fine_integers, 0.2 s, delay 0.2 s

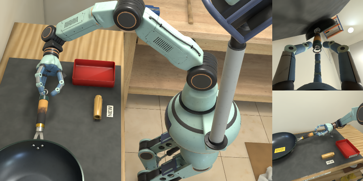R 553 151 134, -7 96 -26, -50 19 85, 35, tips 0 -26 146, 22 12 147, -22 13 147. Base. Camera 312 1032 1102, -7 -70 -72, -99 -4 13
55310,15114,13381,-6510,22109,17234,3503,0,-2553,14643,2180,1240,14670,-2236,1316,14655,0,0,0

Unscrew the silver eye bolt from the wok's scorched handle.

55503,15208,13556,3905,26960,20386,3549,0,-2563,14642,2207,1268,14681,-2164,1317,14656,-4,20,-1
